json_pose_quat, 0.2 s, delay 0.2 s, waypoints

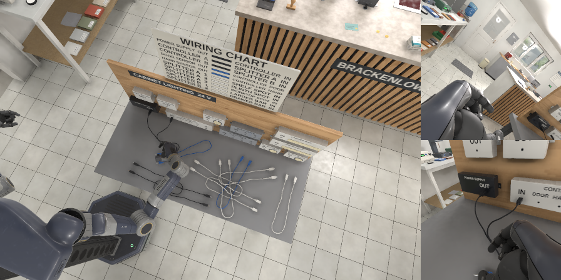R 520 -281 68, -15 63 -76, 97 23 -1, 19, tips 15 23 124, 15 71 125, 6 43 74, -10 40 66, -22 39 60. L 398 447 179, 34 -93 -14, -94 -34 0, 18, tips 15 -24 124, 15 -70 126, 6 -43 75, -10 -40 66, -22 -39 59. Base. Camera 258 -663 1402, 29 10 -95, 34 -94 0
{"right": {"position": [0.520, -0.281, 0.068], "rotation": [0.272, -0.583, -0.736, -0.211], "gripper": 0.019, "thumb": [0.015, 0.023, 0.124], "index": [0.015, 0.071, 0.125], "middle": [0.006, 0.043, 0.074], "ring": [-0.010, 0.040, 0.066], "little": [-0.022, 0.039, 0.060]}, "left": {"position": [0.398, 0.447, 0.179], "rotation": [0.375, 0.618, -0.433, 0.538], "gripper": 0.018, "thumb": [0.015, -0.024, 0.124], "index": [0.015, -0.070, 0.126], "middle": [0.006, -0.043, 0.075], "ring": [-0.010, -0.040, 0.066], "little": [-0.022, -0.039, 0.059]}, "base": [0.000, 0.000, 0.000]}

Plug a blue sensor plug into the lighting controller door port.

{"right": {"position": [0.511, -0.292, 0.041], "rotation": [0.291, -0.492, -0.800, -0.180], "gripper": 0.018, "thumb": [0.014, 0.024, 0.123], "middle": [0.007, 0.044, 0.074], "little": [-0.021, 0.039, 0.060]}, "left": {"thumb": [0.015, -0.023, 0.124], "index": [0.015, -0.070, 0.125], "ring": [-0.010, -0.040, 0.067], "little": [-0.021, -0.039, 0.059]}}
